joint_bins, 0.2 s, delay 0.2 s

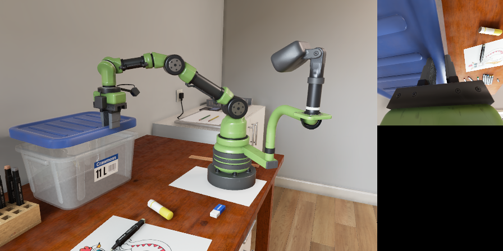R joints 5 51 48 -30 96 -75, 419 -38 237, 1 -2 -100, -66 75 -2, 22. Camera 451 887 448, -30 -93 -24, -95 30 0

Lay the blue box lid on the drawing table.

137 113 157 135 111 126 0
